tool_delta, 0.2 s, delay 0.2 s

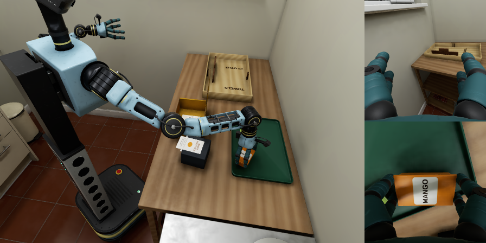R 294 785 607, 11 99 -8, -57 0 -82, 95, tips 19 -56 131, 19 56 131, -19 56 132, -19 -56 132. L -365 487 1314, 93 7 36, 34 20 -92, 112, tips 19 66 131, 19 -66 131, -19 -66 131, -19 66 131. Base. Camera 1679, 0 69 73, 100 0 0

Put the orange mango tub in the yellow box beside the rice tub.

R501527433503500478485t500509502i500485502m500485502r500514502 L500500499500500500500 B500500500
